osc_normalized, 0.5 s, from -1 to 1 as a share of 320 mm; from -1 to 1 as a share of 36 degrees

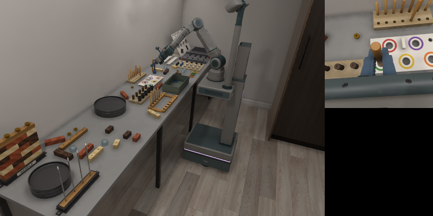R 604 228 219, 71 -1 -71, -1 -100 0, 11. Base. Camera -290 2146 980, 33 -80 -50, -92 -39 3

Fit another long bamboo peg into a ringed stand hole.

[-0.263, 0.276, 0.001, 0.000, 0.000, 0.000, 1.00, 0.000, 0.000, 0.000]
